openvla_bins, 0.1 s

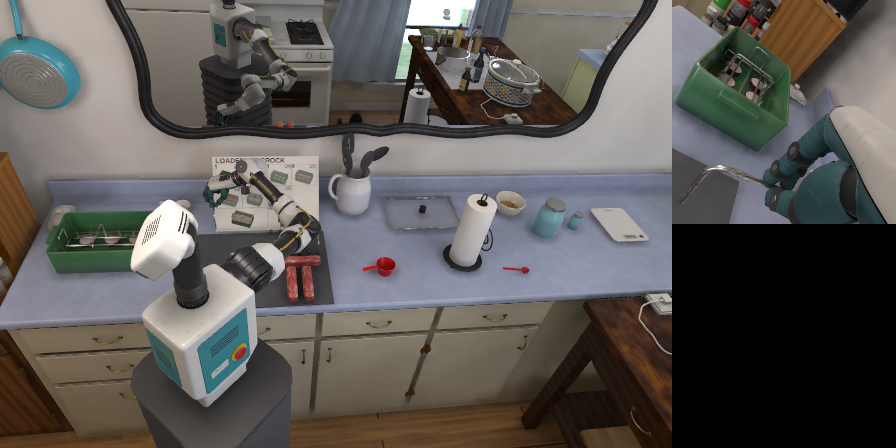R -452 -76 1704, -38 69 61, -92 -26 -28, 1, tips 15 37 125, 24 51 126, 6 55 125, -10 41 60, -21 40 54. Base. Camera 1312, 7 -74 -66

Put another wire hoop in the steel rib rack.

128 128 128 128 128 128 0 128 128 128 128 128 128 128 128 128 128 128 128 128 128 128 146 140 132
